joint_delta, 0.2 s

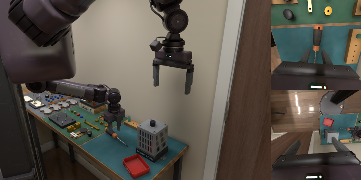R joints 128 39 -124 116 -70 22 -47, 432 -169 421, 0 0 -100, -50 86 0, 110. L joints -24 6 -9 101 2 -78 -60, 309 208 54, -2 5 -100, 93 36 0, 40. Torso joints 945. Base. Camera 116 -721 647, 30 88 -36, 94 -33 -1

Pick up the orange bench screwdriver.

L511497502459496529500500 B500500500
